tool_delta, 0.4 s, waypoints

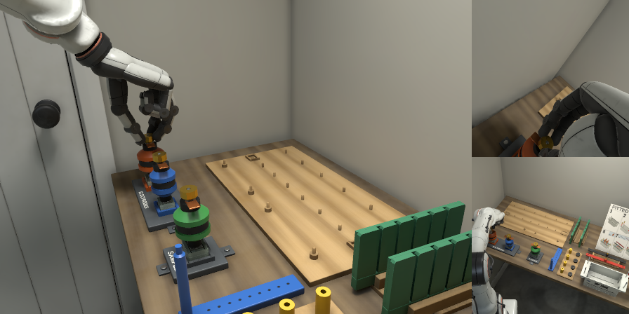R -200 245 755, -2 100 8, 77 -4 64, 13, tips 18 51 175, 35 86 178, 9 85 177, -14 61 79, -31 60 72. Camera 1228, -2 38 93, 100 5 0

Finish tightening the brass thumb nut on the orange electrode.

R500500500501500483503t500499500i500502500m501502500r499500500l501500500
